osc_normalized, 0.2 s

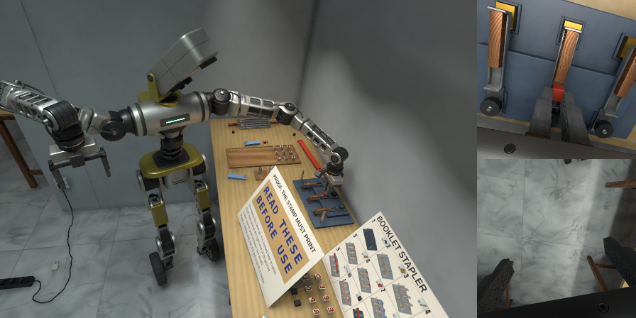R 317 -340 421, 0 0 -100, 0 100 0, 110. L 442 576 68, 0 0 -100, -95 31 0, 12. Base. Camera 1068 -269 1009, -67 39 -63, 48 88 4

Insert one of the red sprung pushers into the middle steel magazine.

[0.000, 0.000, 0.000, 0.000, 0.000, 0.000, -1.00, -0.001, -0.001, -0.027, 0.000, 0.000, 0.000, 0.85, 0.000, 0.000, 0.000]
